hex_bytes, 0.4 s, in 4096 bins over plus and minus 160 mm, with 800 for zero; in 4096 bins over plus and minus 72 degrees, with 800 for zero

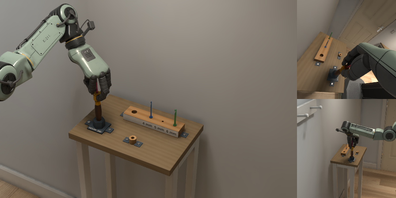R -156 903 1319, 1 100 0, 70 -1 -71, 16, tips 18 35 149, 31 67 150, 8 73 150, -14 52 67. Camera 1044, 0 58 82, 100 -1 0

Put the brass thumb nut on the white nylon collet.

7FE7F48008027FC807DE17CA71A83D81A87D828801867825800800800
